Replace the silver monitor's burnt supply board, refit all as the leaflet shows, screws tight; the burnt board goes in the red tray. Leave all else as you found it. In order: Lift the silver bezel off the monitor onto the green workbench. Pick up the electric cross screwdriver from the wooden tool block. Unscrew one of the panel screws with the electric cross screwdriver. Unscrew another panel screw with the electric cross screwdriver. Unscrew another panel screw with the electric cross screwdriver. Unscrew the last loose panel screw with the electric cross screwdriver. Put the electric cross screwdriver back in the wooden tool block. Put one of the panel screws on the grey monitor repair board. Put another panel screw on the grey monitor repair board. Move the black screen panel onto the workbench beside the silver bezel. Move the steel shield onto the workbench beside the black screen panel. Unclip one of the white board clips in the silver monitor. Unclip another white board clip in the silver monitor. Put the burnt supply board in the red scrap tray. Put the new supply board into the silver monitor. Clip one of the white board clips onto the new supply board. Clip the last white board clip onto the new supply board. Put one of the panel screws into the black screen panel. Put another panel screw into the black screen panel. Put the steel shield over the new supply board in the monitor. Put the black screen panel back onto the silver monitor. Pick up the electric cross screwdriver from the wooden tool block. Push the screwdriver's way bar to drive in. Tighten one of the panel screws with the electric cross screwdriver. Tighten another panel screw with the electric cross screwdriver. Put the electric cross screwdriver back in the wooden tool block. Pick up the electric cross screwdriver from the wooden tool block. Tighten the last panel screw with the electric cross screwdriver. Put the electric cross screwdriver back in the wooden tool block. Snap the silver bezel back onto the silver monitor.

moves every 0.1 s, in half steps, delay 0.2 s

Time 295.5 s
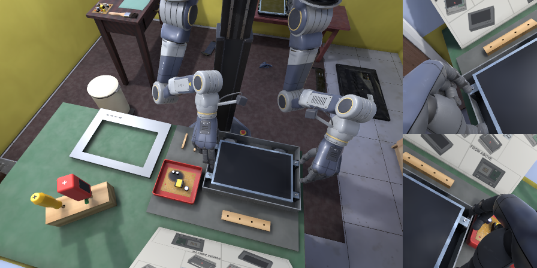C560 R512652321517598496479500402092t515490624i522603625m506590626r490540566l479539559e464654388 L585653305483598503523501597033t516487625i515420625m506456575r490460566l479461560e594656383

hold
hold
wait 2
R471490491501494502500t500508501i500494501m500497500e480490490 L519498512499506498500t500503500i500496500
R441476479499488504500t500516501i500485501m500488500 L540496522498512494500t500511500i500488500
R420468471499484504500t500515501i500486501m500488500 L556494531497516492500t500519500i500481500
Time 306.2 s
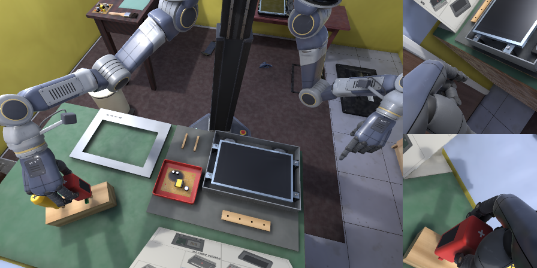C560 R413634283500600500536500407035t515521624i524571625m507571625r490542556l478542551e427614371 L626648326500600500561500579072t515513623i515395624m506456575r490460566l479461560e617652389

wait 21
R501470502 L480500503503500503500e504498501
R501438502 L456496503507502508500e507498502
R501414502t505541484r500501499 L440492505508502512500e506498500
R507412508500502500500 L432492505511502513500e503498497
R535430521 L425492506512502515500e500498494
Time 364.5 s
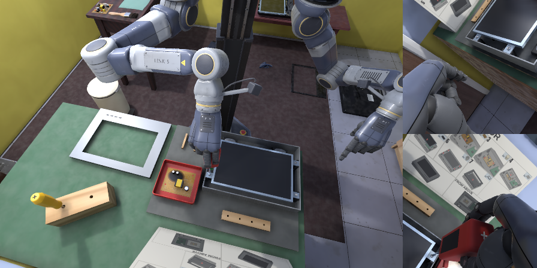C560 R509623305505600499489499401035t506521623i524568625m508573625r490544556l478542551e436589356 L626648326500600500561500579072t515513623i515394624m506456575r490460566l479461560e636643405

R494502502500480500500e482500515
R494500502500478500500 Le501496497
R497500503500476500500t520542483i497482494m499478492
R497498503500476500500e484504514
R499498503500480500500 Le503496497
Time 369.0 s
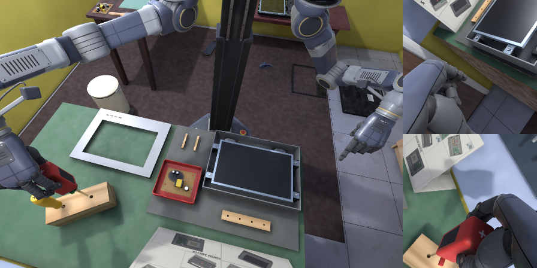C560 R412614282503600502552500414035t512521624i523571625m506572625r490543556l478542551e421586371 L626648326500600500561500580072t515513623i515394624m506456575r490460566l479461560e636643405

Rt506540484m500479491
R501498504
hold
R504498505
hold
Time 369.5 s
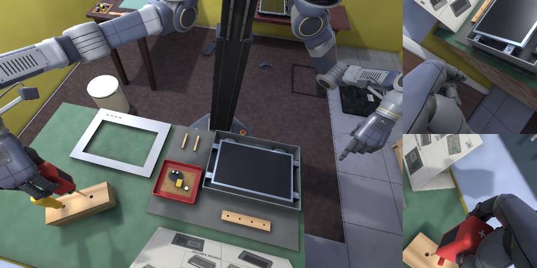C560 R411614282503600502551500414035t513521624i524571625m507572625r490543556l478542551e422585370 L626648326500600500561500580072t515513623i515394624m506456575r490460566l479461560e636643405

hold
hold
R503500503500504500500
R504502505500508500500
R504502505500510500500
R504502505499512498500
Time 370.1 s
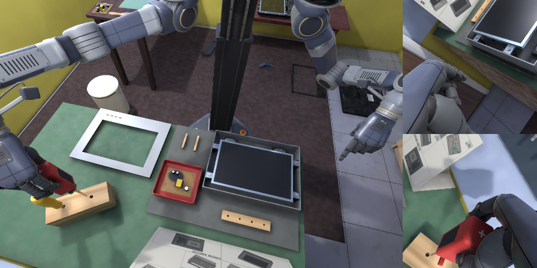C560 R412614282503600502550500414035t513521624i524571625m507572625r490543556l478542551e421586371 L626648326500600500561500580072t515513623i515394624m506456575r490460566l479461560e636643405

R504502505499512498500
R502504506500512500500
R503502503500510500500
R503502503500510500500
R504506505500510500500
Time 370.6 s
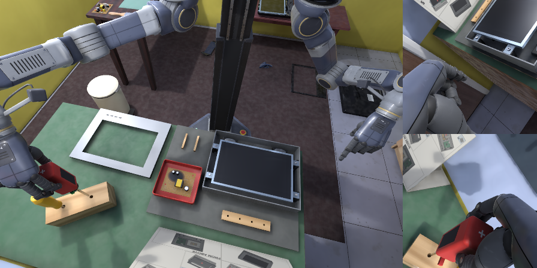C560 R412615283504600502541500409035t513521624i524571625m507572625r490543556l478542551e419589374 L626648326500600500561500579072t515513623i515394624m506456575r490460566l479461560e636643405

R504512505498510501500
R501522504
R501534504500502500500
R501552504e499522504
R503564501e500526506
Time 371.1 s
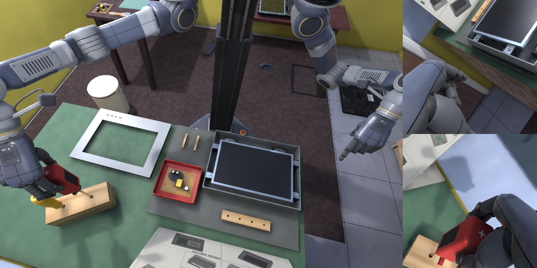C560 R412619283504600501533500406035t513521624i524571625m507572625r490543556l478542551e417592377 L626648326500600500561500579072t515513623i515394624m506456575r490460566l479461560e636643405

R501554502
R501536504t506540484i498481494
R501516504
hold
hold
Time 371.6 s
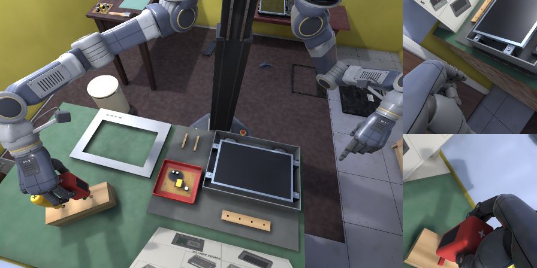C560 R413633283504600501533500406035t514521624i524571625m507572625r490543556l478542551e417599379 L626648326500600500561500579072t515513623i515394624m506456575r490460566l479461560e636643405

hold
hold
hold
R503498501
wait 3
R501500504t502522495i499490498m499489497
Rt499500500i500499500m500499500
Rt500499500i500501500m500501500
R501498502t500498500i500503500m500503500
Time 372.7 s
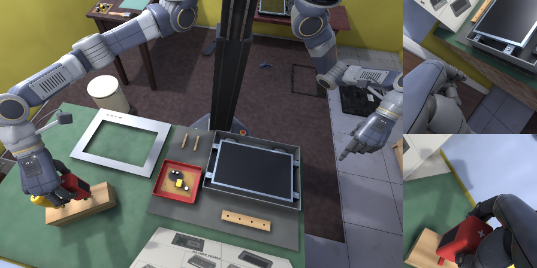C560 R413633283504600501533500406036t515521624i524571625m507572625r490543556l478542551e417600379 L626648326500600500561500579072t515513623i515394624m506456575r490460566l479461560e636643405

Rt500498500i500504500m500504500
Rt501493500i500508500m500507500r500499502l500499501
Rt501490500i500511500m500511500r500500504l501498505
Rt501493500i500508500m500507500r500499504l501498505
Rl501498504
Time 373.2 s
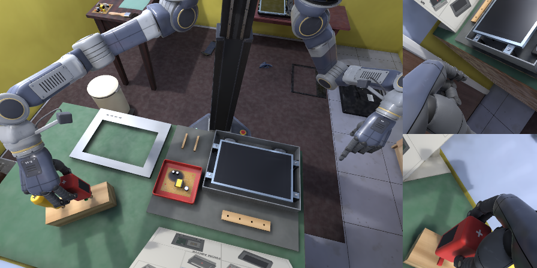C560 R413633283504600501533500406047t514515625i524577626m507577626r490543557l478541551e417600379 L626648326500600500561500580072t515513623i515394624m506456575r490460566l479461560e636643405

Rr500497504l500500504
Rr500498504
Rt500501500l500500503
Rr500500502
Rr500500502
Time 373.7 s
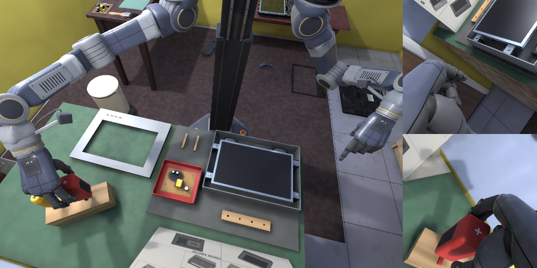C560 R413633283504600501533500406061t515508625i524585626m507584625r490540563l479539558e417600379 L626648326500600500561500580072t515513623i515394624m506456575r490460566l479461560e636643405

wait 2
R501490502
R501474502
R501456502
R501442504
R503444503
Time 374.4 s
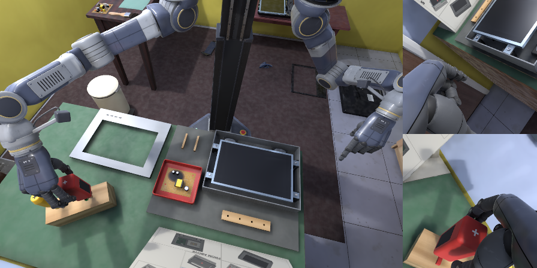C560 R413631283504600501533500406060t515509625i524585626m507584625r490540566l479539560e417598379 L626648326500600500561500580072t515513623i515394624m506456575r490460566l479461560e636643405

R503456501
R501472502
hold
hold
hold
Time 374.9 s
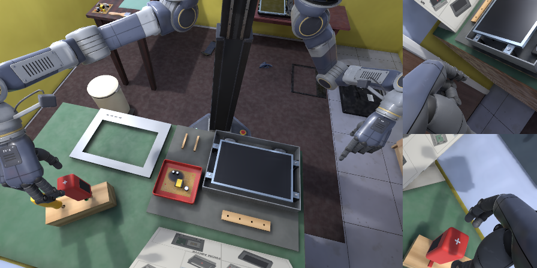C560 R413618283504600501533500406060t515509625i524585626m507584625r490540566l479539560e417592377 L626648326500600500561500580072t515513623i515394624m506456575r490460566l479461560e636643405

hold
hold
hold
R501502502
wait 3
Rt500499500i500501500m500499500
Rt500495501i498506501m499488496
Rt500488500i495514500m498470480
Rt500483499i494516499m499465462
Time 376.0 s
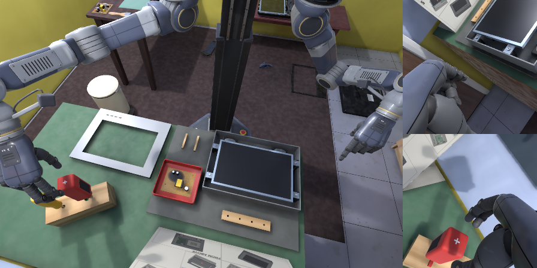C560 R413618283504600501533500406061t515508625i524585626m507583625r490540566l479539560e417592377 L626648326500600500561500580072t515513623i515394624m506456575r490460566l479461560e636643405

Rt500485498i494513497m501475460
Rt500491498
Ri498502499
Rm500500494
hold
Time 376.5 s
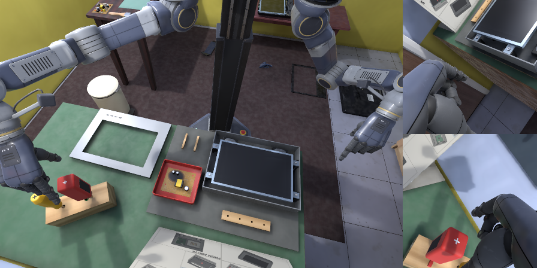C560 R413618283504600501533500406069t515489623i516602625m506543579r490540566l479539560e417592377 L626648326500600500561500580072t515513623i515394624m506456575r490460566l479461560e636643405

hold
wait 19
R499498504 L496502501
R495484510500502500500e496484508 L470502504501498502500
R492470520500504500500 L437502508501494504500
R484460533499508498500 L412502508501492504500
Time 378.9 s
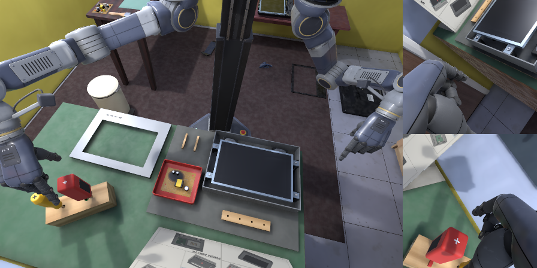C560 R412618283504600501533500406071t515488623i516604624m506544575r490540566l479539560e417592377 L626648326500600500561500580072t515513623i515394624m506456575r490460566l479461560e636643405

R478458544499510496500 L397500509501490504500
R473476554501512496500 L391500509501490504500
R471498561501514496500 L393502509501490504500e476514481
R471522561501512497500 L393504509501490504500e479510478
R472538559501510497500 L393502509501490504500e477508472
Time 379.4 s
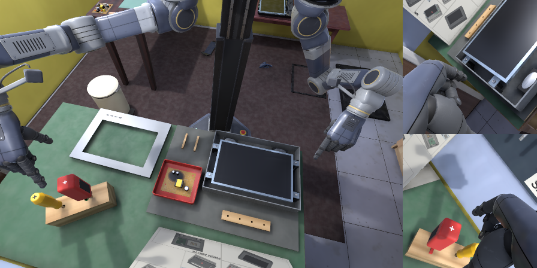C560 R408609292506600501525499403071t515488623i516604624m506544575r490540566l479539560e413589385 L601648327497600501554501584072t515513623i515394624m506456575r490460566l479461560e627649403

R475544554501512496500 L393502509501490504500e478506463
R475546554501512496500 L393502509501490504500e480502456
R475546554501510497500 L393502509502490506500e479498448
R477546553501510497500 L395502510502490506500e476496440
R477548553501510497500 L395506510501490504500e472494434
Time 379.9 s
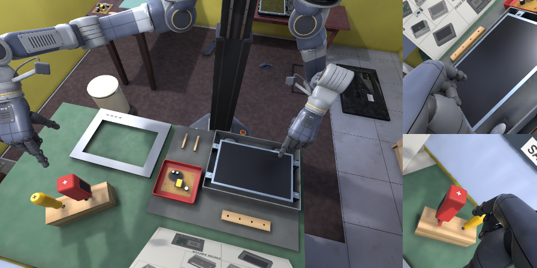C560 R399618308509600500514499401071t515488623i516604624m506544575r490540566l479539560e409598401 L571648329494600503546500589072t515513623i515394624m506456575r490460566l479461560e621651394

R477546553499510498500 L395508508499490504500e465490432
R477546553499510498500 L395510508499492504500e457488433
R475546554501512497500 L395514510501492504500e449486435
R475546554501512497500 L395516510501492504500e440484439
R477546553501510497500 L395518510499494504500e435484445
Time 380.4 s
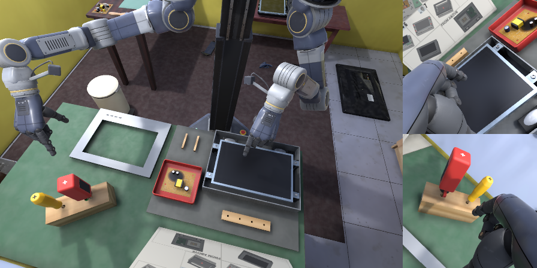C560 R392631322511599499504499400071t515488623i516604624m506544575r490540566l479539560e409608416 L541649331490599503538501593072t515513623i515394624m506456575r490460566l479461560e612649377

R477546553499510498500 L395518510499494504500e429482451
R477546553499510498500 L395518510501492504500e424480455
R477546553501510497500 L395518510501492504500e420476461
R477546553501512496500 L395518510499494504500e419476470
R475546554501512497500 L395518508499494504500e417474477
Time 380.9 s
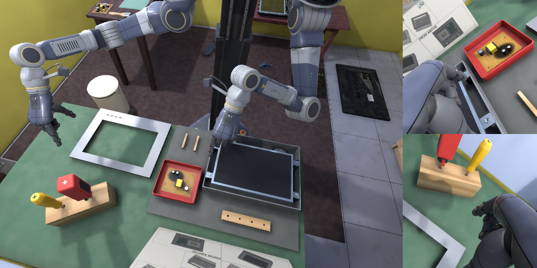C560 R385644336514599498493499400071t515488623i516604624m506544575r490540566l479539560e414617427 L511654333488599504531500595072t515513623i515394624m506456575r490460566l479461560e593644362

R475546554501510497500 L395520508501494504500e414472484
R478544550499510498500 L397518509501494504500e414470491
R478542546499510498500 L401518508501494504500e416468496
R484532538499508498500 L417516506499494504500e429472502
R490522527 L438510505499496504500
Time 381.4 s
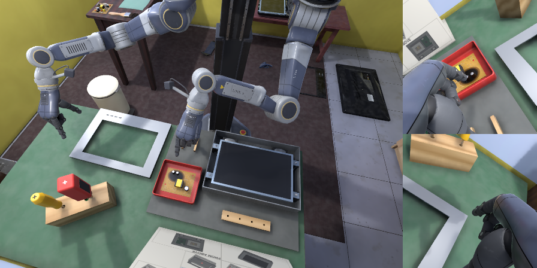C560 R377656350516599497482500402071t515488623i516604624m506544575r490540566l479539560e419624436 L481658335485599504525500597072t515513623i515394624m506456575r490460566l479461560e570637356

R495512517502502499500 L469506503
hold
hold
hold
hold
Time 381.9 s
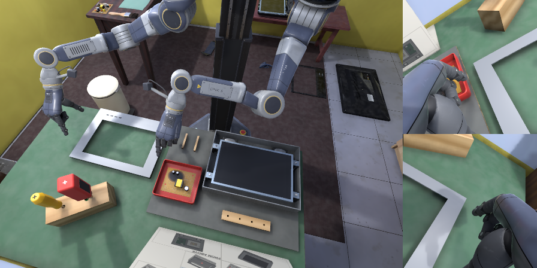C560 R374662356518598496478500402071t515488623i516604624m506544575r490540566l479539560e421626438 L466661335483598504522500598072t515513623i515394624m506456575r490460566l479461560e558632357

hold
R503500501 L503502503
L505502502
hold
R503498501
hold
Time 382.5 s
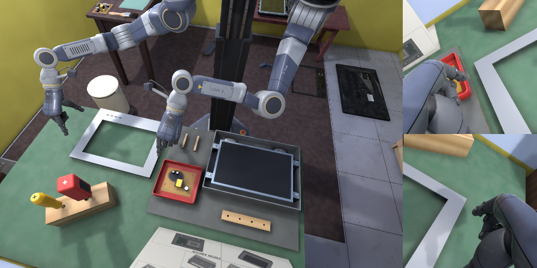C560 R374662356518598497478500402071t515488623i516604624m506544575r490540566l479539560e421626438 L467661335483598504522500598072t515513623i515394624m506456575r490460566l479461560e558633357

hold
hold
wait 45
R505524502498502501500e506506504 L500524500
R509548501499504503500 L497548497500502500500
R510562503 L494564496
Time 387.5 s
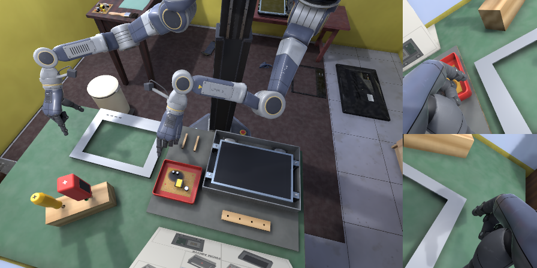C560 R374662356517598496478500402071t515488623i516604624m506544575r490540566l479539560e421626438 L467661335482598504522500597072t515513623i515394624m506456575r490460566l479461560e559633357

R510564503500502500500 L492566496500502500500
R513550502500502500500 L490552501
R516530498 L487532505l500500499
R520512497 L485514505
R520502497 L483502506
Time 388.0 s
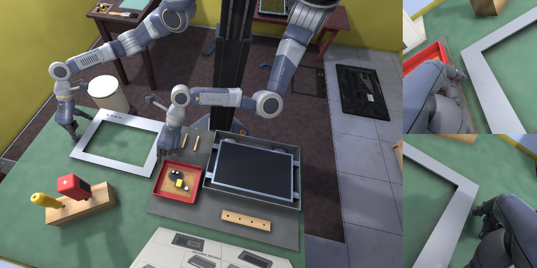C560 R377677356517598496476500403071t515488623i516604624m506544575r490540566l479539560e426632438 L464677334483598505524499597072t515513623i515394624m506456575r490460566l479461560e559636360

R516500498 L489500506
Ri502502499 Lt504499501i502500500
Rt505499500 Lt506499501i503500500
Rt506499500i504503499 Lt507498501i504500500
Rt507500500 Lt508498501
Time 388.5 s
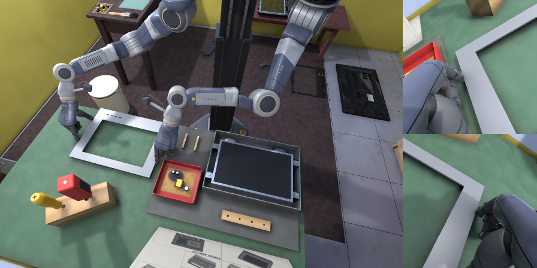C560 R379677355516599496475500403071t511488623i513604624m506544575r490540566l479539560e428634439 L462678335483599504523499597073t510513622i513395623m506456575r490460566l478461559e556636361

Rt508500500i505504499 Lt509498502i505499501
Ri505505499 Lt510498502
Rt509500501i506505499
Rt509500500 Lt511498501i505500500
Lt511498501
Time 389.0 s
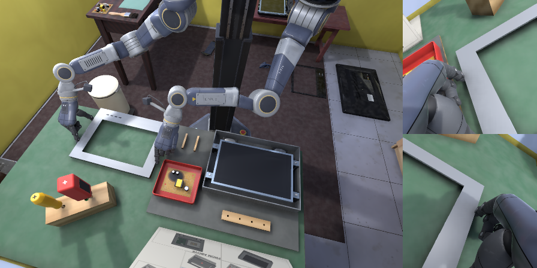C560 R379677356516599496475500403071t512488622i513605624m506544575r490540566l479539560e428634439 L462678335484599505523499597072t512513623i514394623m506456575r490460566l478461559e556636361

Rt509499499i505503499 Lt511497501i505500500
Rt510498499 Lt511497501
Rt509498500i505502500 Lt512497501i505501501
Rt511500500i506503500 Li504503502
Rt508501500 Li504505502
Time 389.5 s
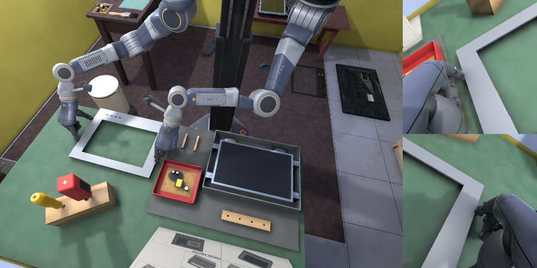C560 R378677356516599496475500403071t513489622i514605624m506544575r490540566l479539560e428634439 L462678335484599505523499597072t513512623i515394623m506456575r490460566l478461559e556636361

Rt509501500 Lt512497500i504507502
Rt504501500 Lt513497500i504507502
Rt503501500 Lt514496500i504507502
Rt506500500 Lt511496501i503508503
Ri505500501 Lt507495502i503509503
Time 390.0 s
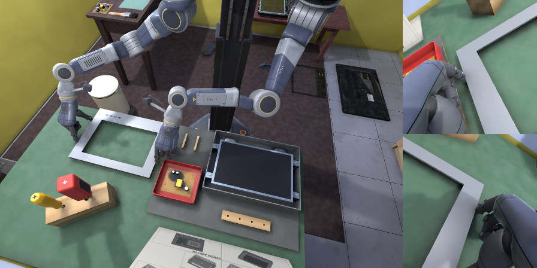C560 R378677356516599496475500403069t512491623i515608623m506544575r490540566l479539560e428634439 L462678334484599504523500597072t515513622i516397624m506456575r490460566l478461559e556636361

Ri506499501 Lt505494502i503509503
Lt506495501i503509502
Ri505499501 Lt504494501i504509502
Rt507501500 Lt505495501i504509502
Ri505499501 Lt503495501
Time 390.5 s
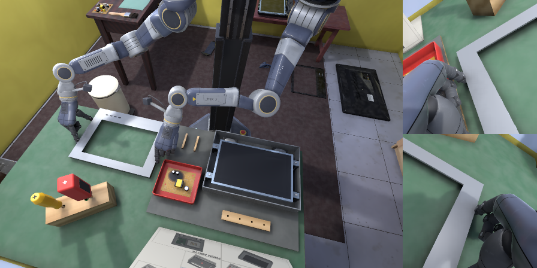C560 R378677356516599496475500403069t511491622i515607623m506544575r490540566l479539560e428634439 L462678334483599504523500597071t514514621i515399625m506456575r490460566l478461559e556636361

Lt506495501i504508502
Lt506496501
Rt507501501 Lt504496501i504508502
R513492495 L493490509
R513474495 L494472508
R513450495i505499501e498502488 L494446508e489476483
R514428497e499510475 L494422506i505507502
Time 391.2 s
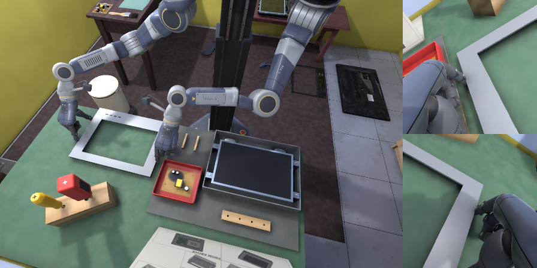C560 R378676356516599496475500403070t511490622i515606624m506544575r490540566l479539560e428634439 L462676334484599504522500598068t513512621i515402625m506456575r490460566l478461559e556636361

R531426491e506520468 L510422503t506497502
R566446483e524538466 L545444496t504497502
R595470474e546556462 L577468489t506497502
R611488471e560562455 L593486486t504496501
R617498471499496498500e569562450 L596496485t506497501
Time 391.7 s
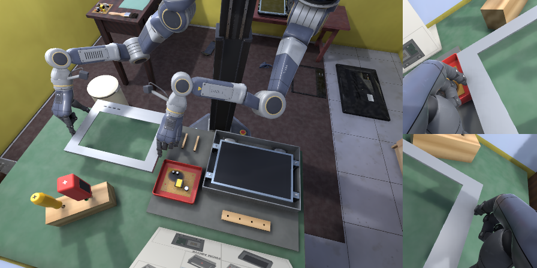C560 R386660354516599495475499403070t511490622i515606624m506544575r490540566l479539560e430639434 L470660333483599504522500598067t512512622i515403626m506456575r490460566l478461559e559632356

R615500471e573556448 L596500485500504500500t507497501i506505502
R613502472e569544456 L595500485t507498500
R616502473 L596500485t506498500
R618502473 L596500485
R618500473 L596500485i505504501
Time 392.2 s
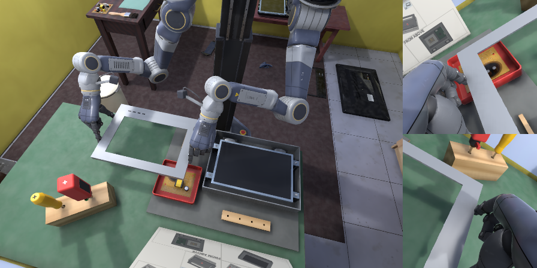C560 R413659347515599495475499403070t511490622i516606624m506544575r490540566l479539560e449654422 L498660326483599504522500598066t514510623i515402626m506456575r490460566l478461559e582641358

R618500473 L596500485e567520540
R618502473i504499501 L596500485i505503500e564516543
R616502473 L595502485501502502500i506502501e556516548
R616500473501496497500 L595502485i505502501
R616500473 L595500485i505503501
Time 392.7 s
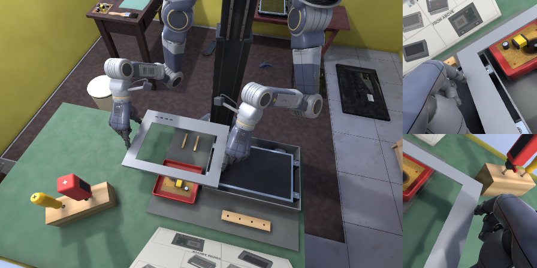C560 R442659340515599495475499403070t510490622i516606624m506544575r490540566l479539560e465660419 L526659320483599504521500598065t514509622i516401625m506456575r490460566l478461559e602648370

R616502473499496498500 L595500485500504500500i505504501
R616502475 L595502485e534504541
R616502475 L594502483i504504501e534500535
R616502475 L594500483t504499500
R616502475e449492463 L594500483i504505502
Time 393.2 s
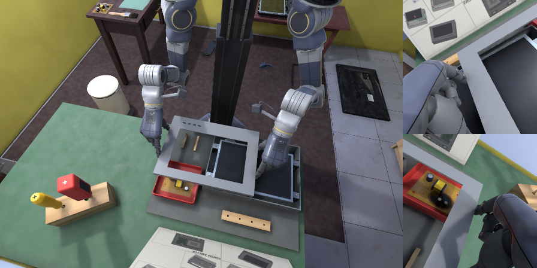C560 R470659333515599496476499403070t510490622i516606624m506544575r490540566l479539560e474661418 L554660314483599504521500598065t514509622i516401625m506456575r490460566l478461559e613652385

R615502476 L592500484
R613502477501496497500 L591502482i505506502
R605502479 L584502485
R589502483i503499501 L568500488e527486505
R564500490 L543500495e522486501
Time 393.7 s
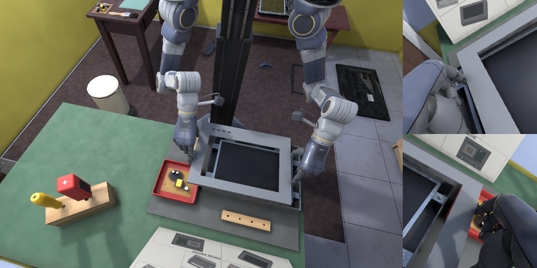C560 R498659326515599496477500403070t510490622i516605624m506544575r490540566l479539560e463659407 L583660307483599504520500598065t514509622i515402626m506456575r490460566l478461559e619652392

R535500498 L513500502i505504501
Ri504500500
R507502502
Ri504501500
R509502501499498498500
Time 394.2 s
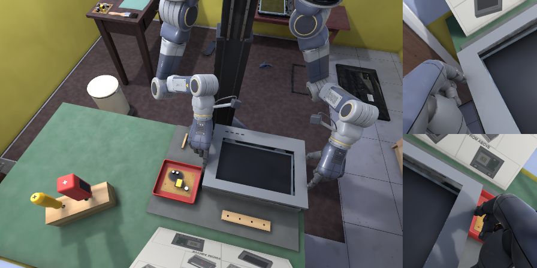C560 R508659324516599496477500403070t510489622i515604624m506544575r490540566l479539560e461656396 L592660305483599504520500598065t515509622i515402626m506456575r490460566l478461559e623650393

hold
Ri504502500
R508502504
Ri505502500
Li505505502
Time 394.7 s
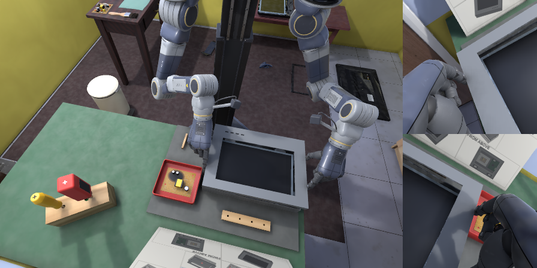C560 R508659324516599496477499403070t510490622i515605624m506544575r490540566l479539560e461656396 L592660305484599504520500598065t515509622i515402626m506456575r490460566l478461559e623650393

hold
L487500507501504502500
Li505505501
Li505504501
Li505503501
Ri504500500
